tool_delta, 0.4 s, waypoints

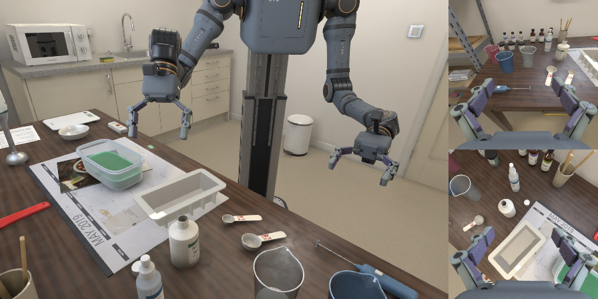R -145 255 549, -3 83 -56, -99 3 10, 106. L 317 331 536, -62 27 -73, -75 5 66, 106. Camera 501, 1 45 89, 100 -2 0

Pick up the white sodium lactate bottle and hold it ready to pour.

R493436583495514504500 L507511522500500495500
